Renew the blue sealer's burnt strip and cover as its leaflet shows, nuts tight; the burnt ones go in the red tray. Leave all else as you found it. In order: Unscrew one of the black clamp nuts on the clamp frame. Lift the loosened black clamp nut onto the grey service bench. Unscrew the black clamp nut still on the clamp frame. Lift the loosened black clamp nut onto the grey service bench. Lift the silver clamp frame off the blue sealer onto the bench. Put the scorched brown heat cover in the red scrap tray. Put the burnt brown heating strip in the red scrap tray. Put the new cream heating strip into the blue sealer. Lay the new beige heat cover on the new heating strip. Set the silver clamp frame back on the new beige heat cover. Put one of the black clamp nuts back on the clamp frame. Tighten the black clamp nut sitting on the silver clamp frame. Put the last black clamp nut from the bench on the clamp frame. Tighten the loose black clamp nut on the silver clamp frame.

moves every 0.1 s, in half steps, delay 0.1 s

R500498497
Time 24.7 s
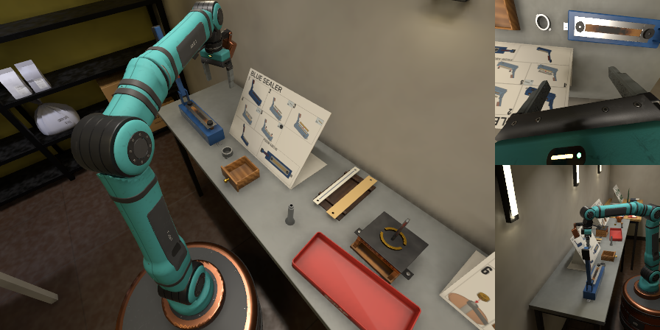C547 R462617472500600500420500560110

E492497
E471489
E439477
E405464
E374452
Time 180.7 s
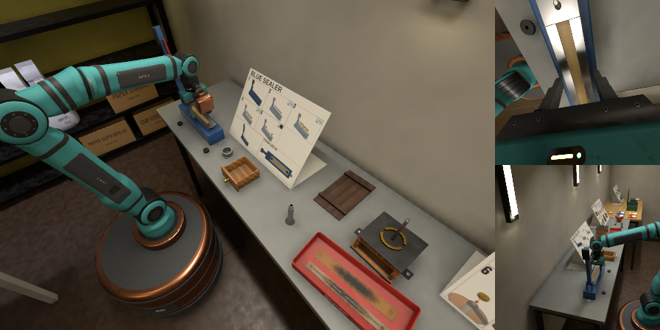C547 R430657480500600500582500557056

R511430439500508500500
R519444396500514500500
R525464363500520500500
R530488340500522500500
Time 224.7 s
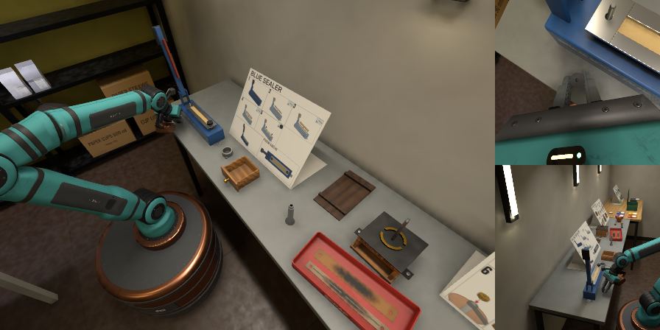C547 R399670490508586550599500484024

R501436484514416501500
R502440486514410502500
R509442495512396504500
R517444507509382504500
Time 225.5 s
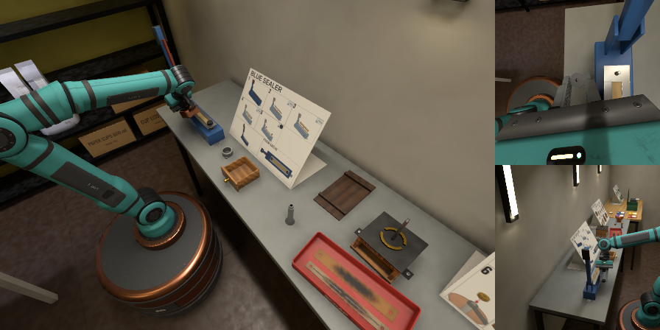C547 R402653489454581537562499578024

R548474547497362490500
R548482545499362484500
R541492539502368484500
R534504532503374486500
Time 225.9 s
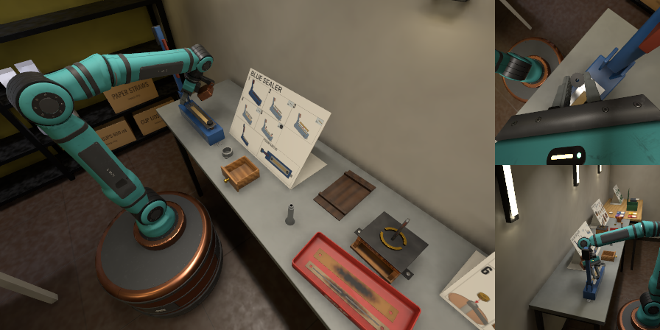C547 R410648496444583498494499600024

R522512520502394490500
R513516510502414494500
R505512503501444498500
hold
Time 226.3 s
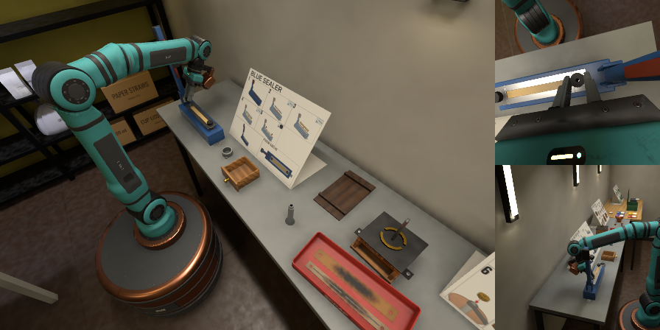C547 R414649501460586469438500579024

hold
hold
hold
hold
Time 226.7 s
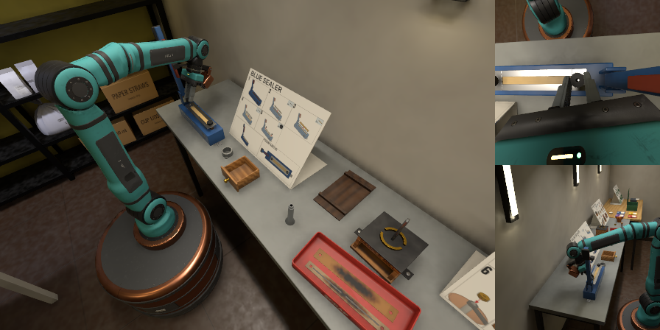C547 R414651501465587464428500570024

R500506497
R500514497
R500522497
R499522499500502500500
R499516499500512500500
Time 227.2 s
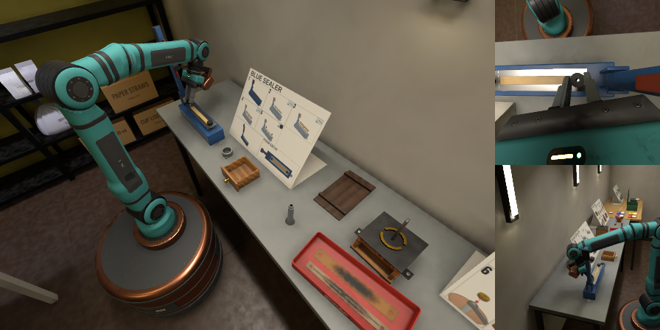C547 R415653501465586464428500570024

R497508500500530500500
R497502500501568499500
R497500500501602499500
R497500500500630500500
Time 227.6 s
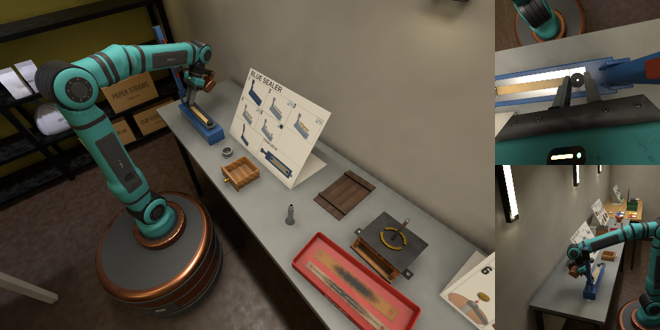C547 R414654501459587472443500582024

R497500501500642500500
R499500502498646499500
R500500502498648500500
R500500502498648500500
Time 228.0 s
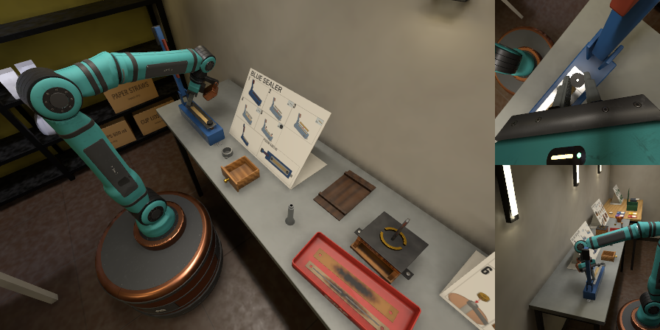C547 R414654501451587508514499599024

R500500502498648500500
R501500502499644503500
R501500502500640503500
R501500501500630503500
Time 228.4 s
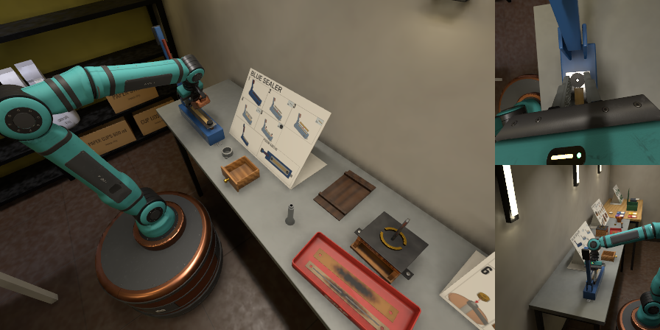C547 R415655502467587537573499568024

R502500501501618503500
R503500499500608504500
R502500500501600504500
R502500500502594504500
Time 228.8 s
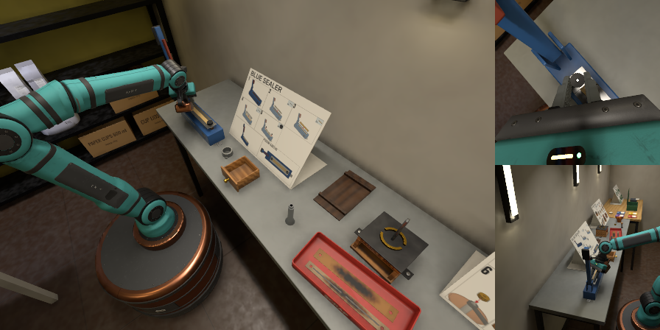C547 R415655502500587550600499502024

R502498500502574502500
R500498500502548502500
hold
hold
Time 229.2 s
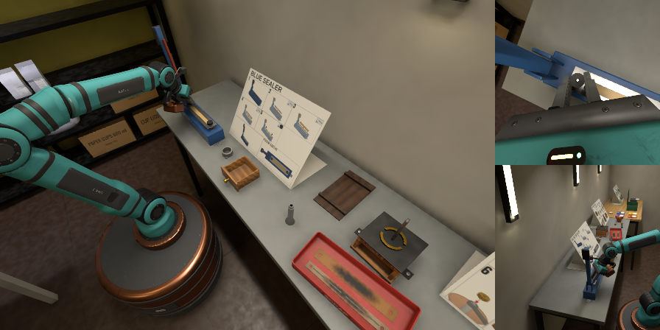C547 R415655502519587546593499464024

hold
hold
hold
R500500500501486502512
R500500500501472502500
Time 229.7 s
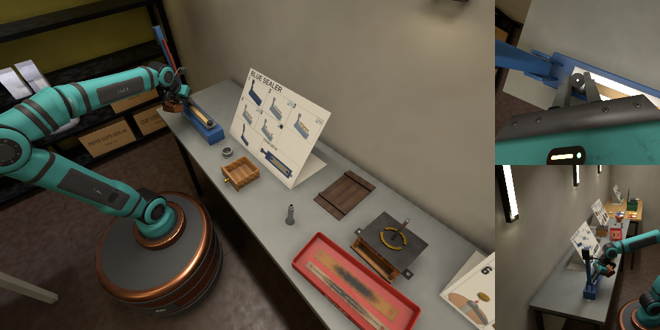C547 R415655502520586546593499462024

R500500500501448502500
R497498499500430500500
R498498499500416500500
R496496499500402500500
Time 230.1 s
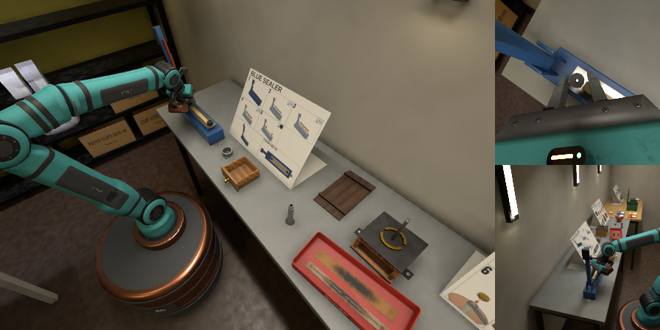C547 R415655502506587549599500488036

R496496498500392500500
R496496500500378500500
R496498499502368500500
R496498499502358501500
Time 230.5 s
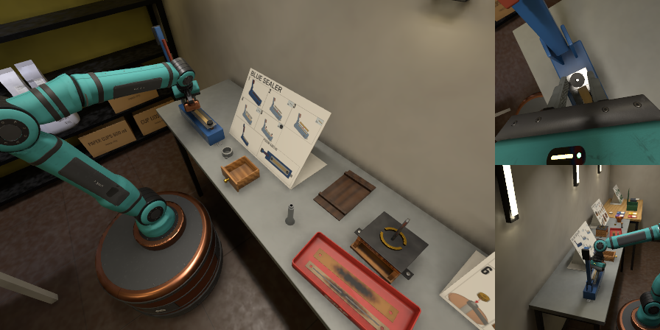C547 R415655502483587546593500536036

R496498495501354503500
R495496493499352501500
R497496492498352501500
R499498494498350501500
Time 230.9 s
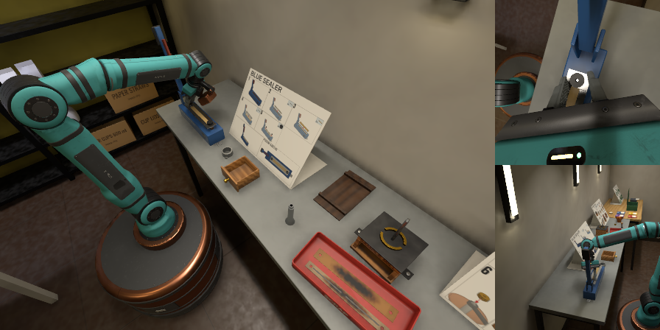C547 R414655502454587518535499594036

R498498494499350502500
R500498496498356502500
R501498496498370502500
R499496496499396502500
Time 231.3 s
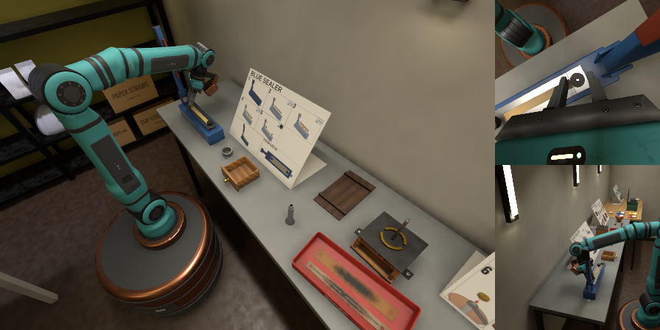C547 R414655501455587480459500591036

R500496496499434502500
hold
R501498499500488500500
hold
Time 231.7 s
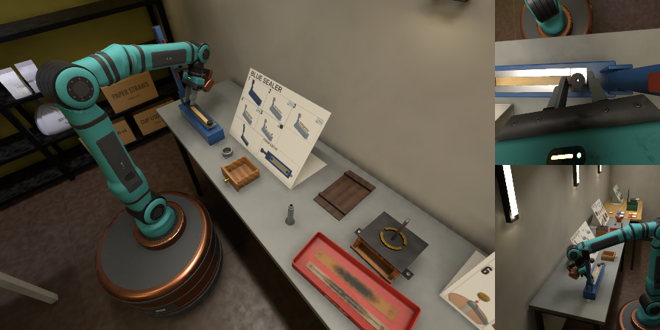C547 R415655501465586464429500570036

hold
R499498499
R499498499500506500464
R499498499500518500500
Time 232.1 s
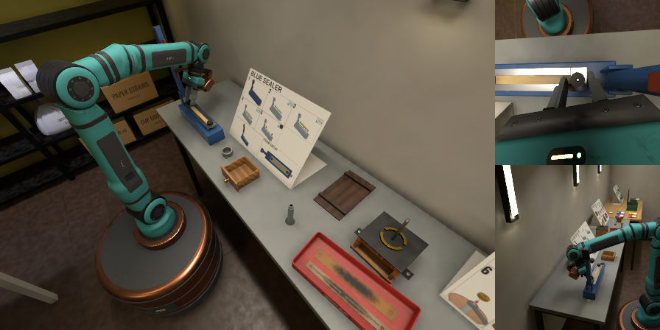C547 R415655501465587464428500570034

R499498499500544500500
R497498500500582500500
R497498500500616500500
R497498500500636500500
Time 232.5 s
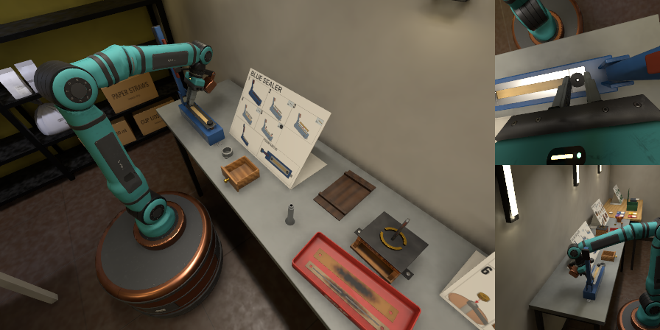C547 R415655501457587474448500586025

R499498502498644499500
R499498502498646499500
R500498502498648500500
R500498502498648500500
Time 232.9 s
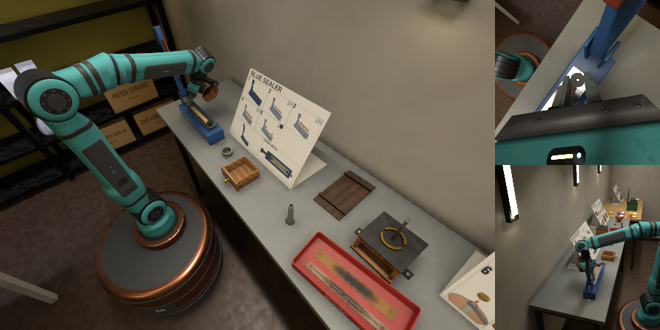C547 R414655501451587507512499599025

R501498502498646501500
R501498502499642503500
R501498502500636503500
R502498501500624503500
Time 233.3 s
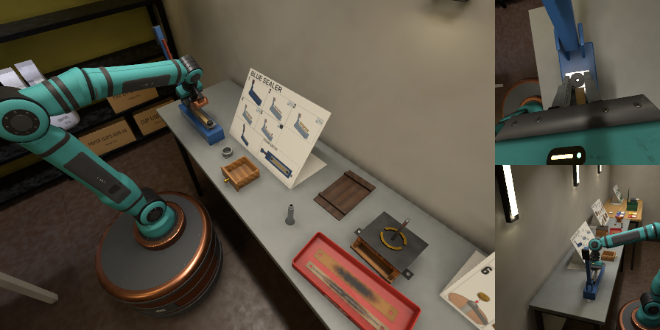C547 R415655502470587539578499562025

R503498499501614503500
R503498499501604503500
R502498498502596502500
R502498498502588502500
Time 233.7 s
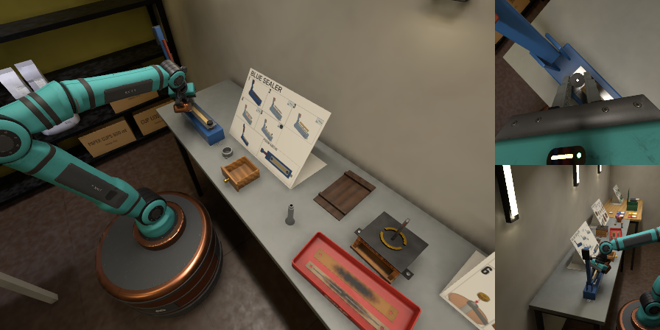C547 R415655502502587550600499496025

R500498500502564502500
R500498500502538502500
hold
hold
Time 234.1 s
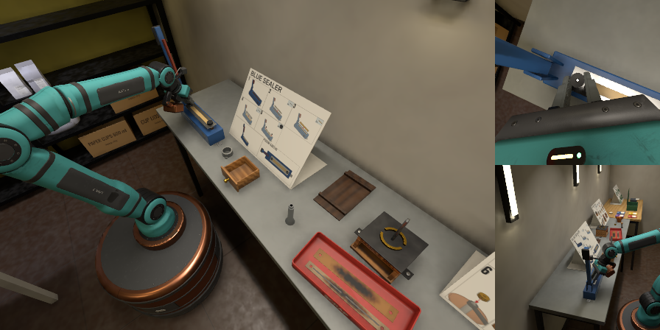C547 R415655502519587547593500464025

hold
hold
R499498498500486500512
R499498498500472500500
